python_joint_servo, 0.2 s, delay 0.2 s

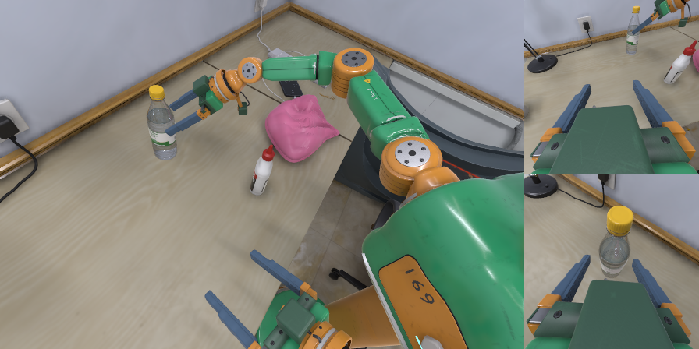R joints 58 99 -79 76 127 -26 -34, 399 -525 140, 74 -10 -67, -15 -99 -2, 80. L joints 79 27 -98 135 -164 53 -108, 330 -114 189, 45 -77 -45, -86 -51 1, 80. Torso joints 738. Camera 398 -28 596, -31 -53 -79, -95 25 20
right.servo_j([1.017, 1.721, -1.386, 1.327, 2.214, -0.459, -0.593])
right.gripper.move(0.080)
left.servo_j([1.381, 0.472, -1.705, 2.357, -2.860, 0.927, -1.891])
left.gripper.move(0.080)
torso.move(0.738)

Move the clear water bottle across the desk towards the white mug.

right.servo_j([1.011, 1.443, -1.407, 0.976, 2.352, -0.475, -0.773])
left.servo_j([1.380, 0.473, -1.705, 2.361, -2.862, 0.929, -1.890])
